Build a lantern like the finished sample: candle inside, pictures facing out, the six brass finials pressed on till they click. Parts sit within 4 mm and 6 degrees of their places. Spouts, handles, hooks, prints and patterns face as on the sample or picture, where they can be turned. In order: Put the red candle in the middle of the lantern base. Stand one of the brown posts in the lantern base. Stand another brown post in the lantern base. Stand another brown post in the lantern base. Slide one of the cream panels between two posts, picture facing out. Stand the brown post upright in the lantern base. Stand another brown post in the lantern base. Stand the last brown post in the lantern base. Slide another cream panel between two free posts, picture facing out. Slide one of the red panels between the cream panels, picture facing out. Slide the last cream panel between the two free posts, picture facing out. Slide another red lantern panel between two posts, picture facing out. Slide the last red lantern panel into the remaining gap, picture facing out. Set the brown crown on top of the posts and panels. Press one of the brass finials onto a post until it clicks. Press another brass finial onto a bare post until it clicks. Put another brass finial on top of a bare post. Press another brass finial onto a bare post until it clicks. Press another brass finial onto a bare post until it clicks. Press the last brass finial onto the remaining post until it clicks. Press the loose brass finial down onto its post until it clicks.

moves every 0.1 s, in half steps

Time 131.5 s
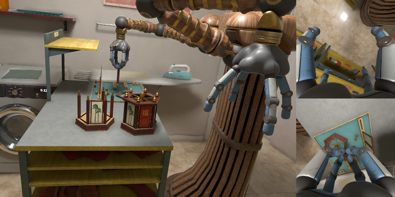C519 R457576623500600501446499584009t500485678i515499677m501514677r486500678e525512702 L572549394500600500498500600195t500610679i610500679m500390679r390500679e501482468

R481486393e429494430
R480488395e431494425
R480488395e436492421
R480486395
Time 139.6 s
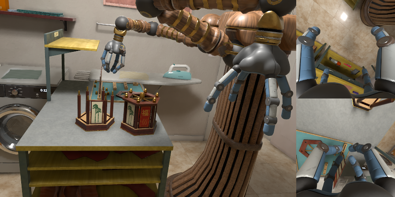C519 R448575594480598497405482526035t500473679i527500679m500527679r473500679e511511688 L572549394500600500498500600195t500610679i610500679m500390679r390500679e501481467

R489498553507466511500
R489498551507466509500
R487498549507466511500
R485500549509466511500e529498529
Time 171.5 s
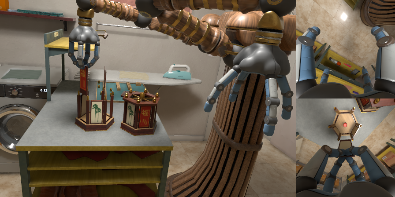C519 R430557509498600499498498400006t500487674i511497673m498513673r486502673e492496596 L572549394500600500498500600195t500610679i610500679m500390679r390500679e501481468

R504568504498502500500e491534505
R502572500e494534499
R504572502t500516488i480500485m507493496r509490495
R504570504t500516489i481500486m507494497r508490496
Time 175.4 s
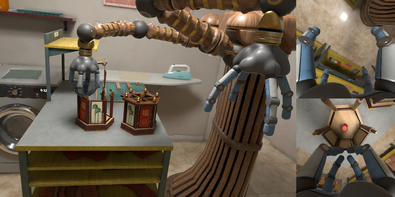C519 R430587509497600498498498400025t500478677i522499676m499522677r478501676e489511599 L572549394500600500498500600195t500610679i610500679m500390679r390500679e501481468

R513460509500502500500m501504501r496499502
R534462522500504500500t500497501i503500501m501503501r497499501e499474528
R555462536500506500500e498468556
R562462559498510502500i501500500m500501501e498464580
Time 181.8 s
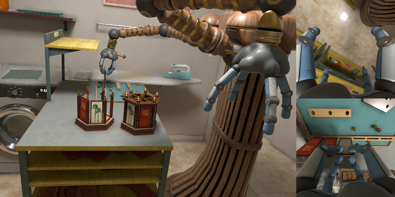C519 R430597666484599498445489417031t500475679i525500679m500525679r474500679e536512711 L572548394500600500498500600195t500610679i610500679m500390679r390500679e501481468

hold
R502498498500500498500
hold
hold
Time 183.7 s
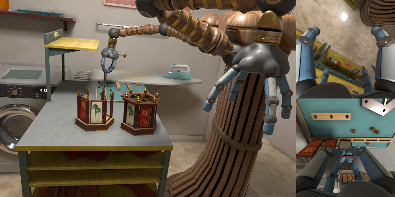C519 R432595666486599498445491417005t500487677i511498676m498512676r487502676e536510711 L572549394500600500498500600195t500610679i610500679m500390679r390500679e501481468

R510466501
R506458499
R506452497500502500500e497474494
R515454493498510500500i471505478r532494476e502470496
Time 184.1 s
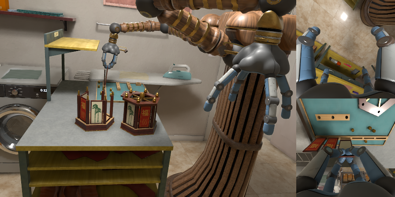C519 R433586666486599498444491418005t500487677i511498676m498512676r487502676e538505711 L572549394500600500498500600195t500610679i610500679m500390679r390500679e501481468

R524460484496516500500
R531462475496524498500
R536464463496532498500i471506478m505468476r532493476
R533466455496536498500
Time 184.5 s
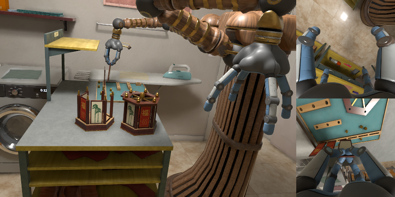C519 R440578660486599499428489432005t500487677i511498676m498512676r487502676e541499712 L572548394500600500498500600195t500610679i610500679m500390679r390500679e501481468

R527468449494536497500e491470487
R522472442494536497500r531492476
R520476440496536496500
R518478438496536496500
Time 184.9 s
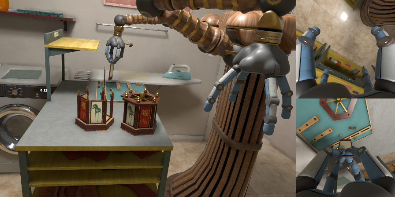C519 R445572647488599499411489455005t500487677i511498676m498512676r487501676e539492709 L572549394500600500498500600195t500610679i610500679m500390679r390500679e501481468

R515478433494538497500t499524483i471507478m506468476r531491476e473474471
R513480431494538497500
R511480431496536498500
R509482429496536496500i471508478r531490476
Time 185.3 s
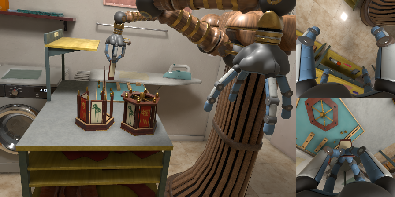C519 R447569633489599499403489480005t500487677i511498676m498512676r487501676e533486702 L572549394500600500498500600195t500610679i610500679m500390679r390500679e501481468

R505482426496536496500e453512467
R505484426496536498500e453518467
R507486428496536498500e458498460
R507484426498536498500t499524482i471509478m507469476r531489476e456496455
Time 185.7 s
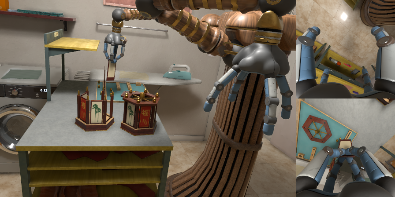C519 R448565615492600500401492512005t500487677i511498676m498512676r487501676e524486695 L572549394500600500498500600195t500610679i610500679m500390679r390500679e501481468

R507482426498538498500e452518459
R507484426496538498500
R505486428496536496500t499524482r531488476
R505484428498536498500
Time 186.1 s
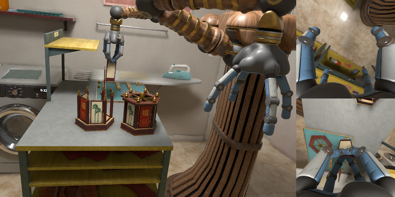C519 R449562598495600500409495540005t500487677i511498676m498512676r487501676e515487685 L572549394500600500498500600195t500610679i610500679m500390679r390500679e501481468

R507484428498536498500
R507484428498536498500e459510446
R507484428498536498500t499524482i471510478m508469476r531487475e459518446
R507484428498538498500t499524482
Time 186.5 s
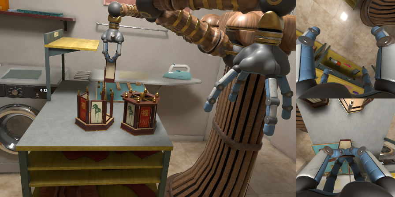C519 R450559581497600501424497565005t500487677i511498676m498512676r487501676e507487673 L572549394500600500498500600195t500610679i610500679m500390679r390500679e501482468

R507484428498538498500t499524482r531486475
R507484428500536498500t499524483i471511478r531486476
R507484428500536498500t499524482
R507484428498536500500t499524482r531485476e470510439
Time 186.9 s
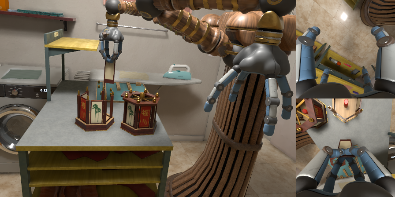C519 R452555565499600502446498584005t500487677i511498676m498512676r487501676e501485659 L572549394500600500498500600195t500610679i610500679m500390679r390500679e501481468

R507484428498536500500t499524482e470518439
R507486430500536498500t499524482
R507486430500538498500t499525482i471512478
R507484428500538500500t499525482m509469476
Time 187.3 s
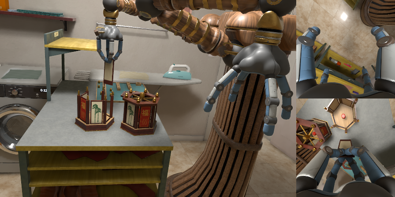C519 R453552548501600502472499596005t500487677i511498676m498512676r487501676e496486644 L572549394500600500498500600195t500610679i610500679m500390679r390500679e501481468

R507482430500536500500t498525482r531484475e487490426
R508484437500532498500t498525482e491490431
R507490448500526498500t498525482m509469477r531484476
R503500466500518500500t498525482
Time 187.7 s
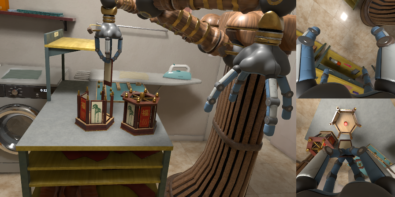C519 R454550535503600503495498600005t500487677i511498676m499512676r487501676e494483630 L572549394500600500498500600195t500610679i610500679m500390679r390500679e501481468

R504508484500510502500t498525482i471513478r531483476
R502506496498504502500t498525482
Rt498525482m510469477
Rt498525482
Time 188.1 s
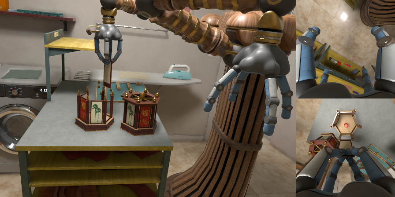C519 R454551533502600502498498600005t500487677i511498676m499512676r487501676e494484628 L572549394500600500498500600195t500610679i610500679m500390679r390500679e501481468

R504498502500500500500t498525482
R504500502t498525482r531482475
R504510504t498525482i471514478
R503522506502500500500t498525482
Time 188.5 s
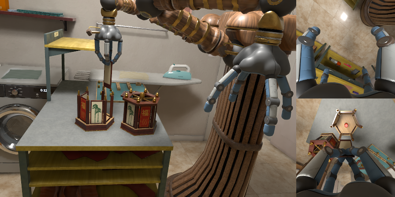C519 R454552533502600502498498600005t500487677i511498676m499512676r487501676e493484628 L572549394500600500498500600195t500610679i610500679m500390679r390500679e501481468

R503542506t498525482
R504558504502502498500t498525482e491528493
R504568504t498525482m511469477e490532497
R502572502t498525482e488538497
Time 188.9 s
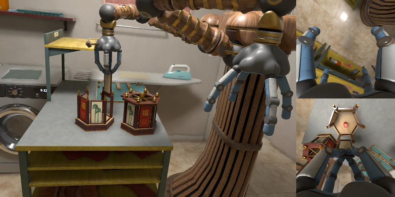C519 R454567534504600504499496600005t500487677i511498676m499512676r487501676e492490628 L572549394500600500498500600195t500610679i610500679m500390679r390500679e501481468

R502572502t498525482e488542497
R504570502t498525482i471515478e488542495
R504568502t498525482e490540497
R504564502t498525482e492538499
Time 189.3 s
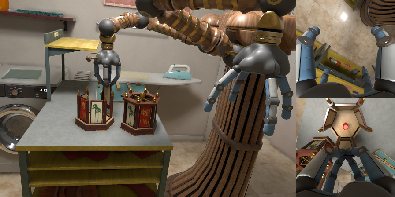C519 R454581534504600504499496600005t500487677i511498676m499512676r487501676e489498628 L572549394500600500498500600195t500610679i610500679m500390679r390500679e501481468

R502548502t498525482e493530493
R502528502t498525481m512469476r531481475
R502510502t498525481
Rt498525481
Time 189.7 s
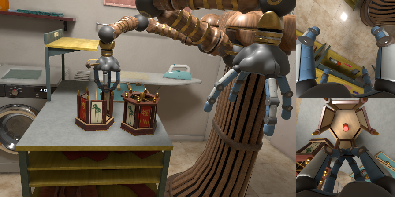C519 R454589534504600504499496600005t500487677i511498676m499512676r487501676e489502628 L572549394500600500498500600195t500610679i610500679m500390679r390500679e501481468

Rt498525481
Rt498525481i471516478
Rt498525481
Rt498526481
R502498504t498526481
R503498506t498526481
Rt498526481m513469476
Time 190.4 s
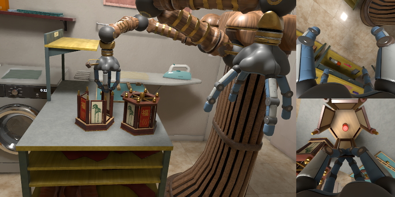C519 R454589534503600504499496600005t500487677i511498676m499512676r487501676e489502629 L572549394500600500498500600195t500610679i610500679m500390679r390500679e501481468

Rt498526481
R502498502t498526481
Rt498526481
R502502500t498526481i471517478
R500506500500498502500t497526481
R500510500t497526481
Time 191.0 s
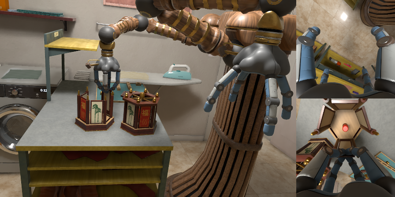C519 R454590534503600504499496600005t500487677i511498676m499512676r487501676e489502628 L572549394500600500498500600195t500610679i610500679m500390679r390500679e501481468

R502512500t497526481
R502516502t497526481
R502520502t497526481m514469476
R502520502t497526481
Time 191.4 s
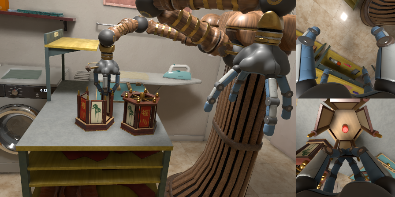C519 R454594534503600504498496600005t500487677i511499676m499512676r487501676e488505628 L572549394500600500498500600195t500610679i610500679m500390679r390500679e501481468

R502518502t497526481
R504512502t497526481
R504506502t497526481i471517478
R502502502t497526481
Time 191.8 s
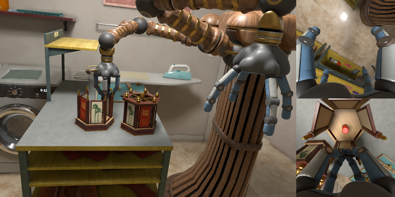C519 R454597534503600504498496600005t500487677i511499676m499512676r487501676e488507628 L572549394500600500498500600195t500610679i610500679m500390679r390500679e501481468

Rt497526481i471518478
Rt497526481
R502500502t499514491i484508490m505483489r517490489
Rt500499500i499500500m500499500r501500500
R502498502i501500500m500501500r499500500
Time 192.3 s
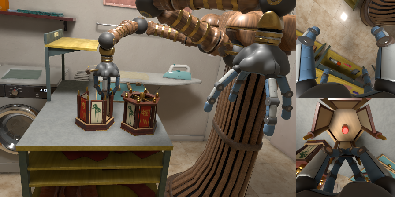C519 R454596534503600504498496600008t500485677i512498676m498513677r486501677e488507628 L572549394500600500498500600195t500610679i610500679m500390679r390500679e501481468

Rt500499500i502501500m501501500r499500500
R504500502t500499499i502501499m501502499r499499499
Rt500498499i503501499m501502499r498499499
R504490502t500492500i510502501m502509500r492498500
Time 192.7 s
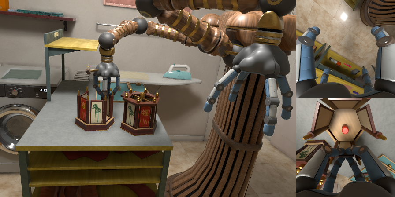C519 R454597534503600504498496600013t500483677i515498676m498516676r484502676e488507628 L572549394500600500498500600195t500610679i610500679m500390679r390500679e501481468

R502476502t500489502i513503503m502511502r489498502e501486492
R502456502t500492502i509502503e503474492
R502436502m501504502r496500502e505470494
R504436504500498500500t500500501
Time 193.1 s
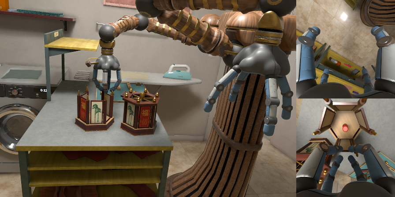C519 R454586534502600504498496600032t500474679i525500679m500526679r474500679e489501628 L572549394500600500498500600195t500610679i610500679m500390679r390500679e501481468

R501452508500496500500
R500470518500490500500
R498478536500484500500
R497480552500476500500
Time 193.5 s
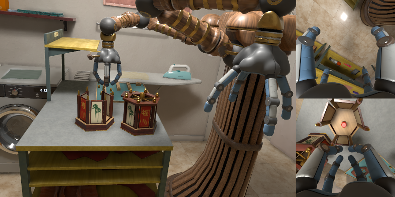C519 R453579539502600504488496599031t500474679i525500679m500525679r475500679e490498632 L572549394500600500498500600195t500610679i610500679m500390679r390500679e501481468

R495480568498468502500e510492555
R494484580498464502500e515490566
R493486584500464502500e517496568
R493490584500464502500e519502568
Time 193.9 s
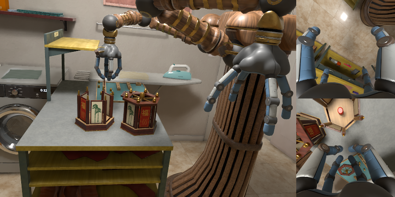C519 R451576557499600503461497592031t500474679i525500679m500525679r475500679e494495648 L572549394500600500498500600195t500610679i610500679m500390679r390500679e501481468

R493492584500464502500e521502567
R495492584500464504500e525504569
R495492584500464504500e526506565
R495494586502464502500e528506563
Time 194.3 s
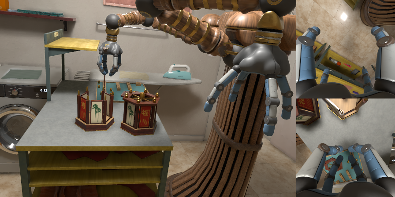C519 R449575575495600502437496577031t500474679i525500679m500525679r475500679e500495665 L572549394500600500498500600195t500610679i610500679m500390679r390500679e501481467

R493494586502464502500e530506561
R493492586502464504500e534506562
R493492586502464504500e536508560
R495494586502464504500e536512558
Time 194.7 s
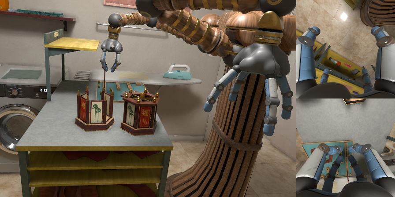C519 R447573592492600501420493559031t500474679i525500679m500525679r475500679e508496680 L572549394500600500498500600195t500610679i610500679m500390679r390500679e501481467

R495494586502464504500e539510556
R493494584502464504500e539504550
R493494584504464504500
R495492584504464504500
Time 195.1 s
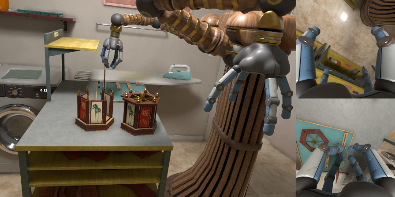C519 R445572613488599500405489531031t500474679i525500679m500525679r475500679e518497693 L572549394500600500498500600195t500610679i610500679m500390679r390500679e501481467

R495492584504464504500
R493494586504464504500e540510540
R493494586506464505500e539508536
R495494584506464505500e539508534
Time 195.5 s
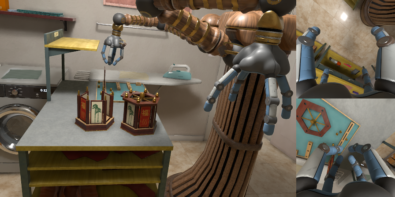C519 R443571630486599499401486506031t500474679i525500679m500525679r475500679e529500703 L572549394500600500498500600195t500610679i610500679m500390679r390500679e501481467

R496494582506464505500e539510532
R494494582505464507500e537514530
R492496582505466507500e535516528
R490498579506466505500e530516523
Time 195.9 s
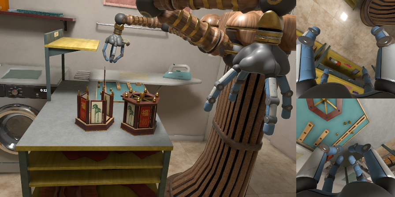C519 R441570648482598498404482478031t500474679i525500679m500525679r475500679e539502711 L572549394500600500498500600195t500610679i610500679m500390679r390500679e501481468

R488502575506464505500e524518519
R485506573508464505500e519516514
R483512571508464505500e515520512
R481516566508464505500e509524509
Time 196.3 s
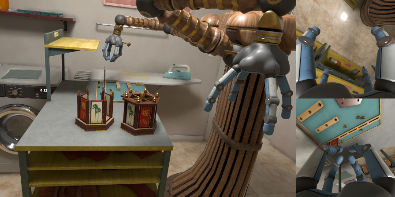C519 R437572667480598496417481448031t500474679i525500679m500525679r475500679e544506716 L572549394500600500498500600195t500610679i610500679m500390679r390500679e501481468

R478522562508464505500e500526504
R474528558508466505500e496528502
R471534551510466505500e488526497
R469536543510466503500
